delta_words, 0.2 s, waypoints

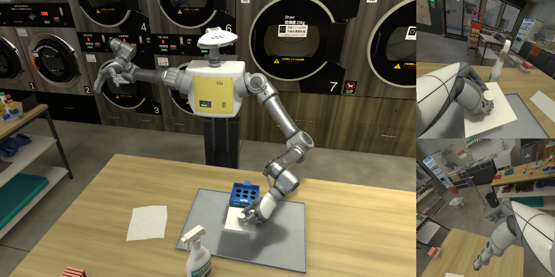R -549 603 1447, 6 58 -81, -97 23 9, 104, tips 9 -10 133, 25 112 135, 7 113 135, -11 113 131. L 97 932 845, -73 66 18, 24 0 97, 14, tips 15 -28 134, 17 -68 135, 7 -49 68, -11 -47 60. Base. Camera 1876, -2 55 84, 100 4 0

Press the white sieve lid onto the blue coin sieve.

R right 0 tipaway 0 L right 6 up 46 away 29 tipaway 1 cw 1 tipright 1 close 14t502481495i502517494m500500500r500500500 B500500500
